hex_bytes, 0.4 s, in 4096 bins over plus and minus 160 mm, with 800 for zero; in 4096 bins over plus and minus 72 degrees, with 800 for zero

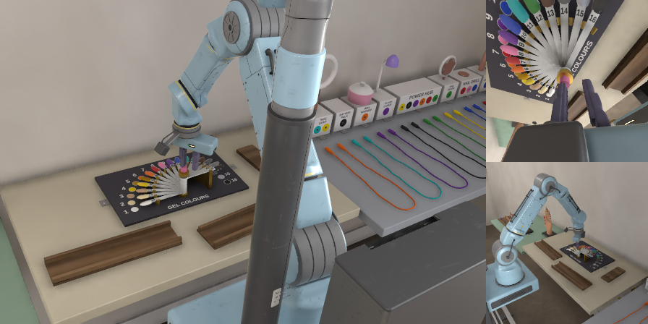R -83 763 1117, -1 100 0, 93 1 -36, 22. Base. Camera 1679, 5 56 83, 100 -8 0

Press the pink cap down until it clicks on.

7FC75B7CD800800800B1C800800800
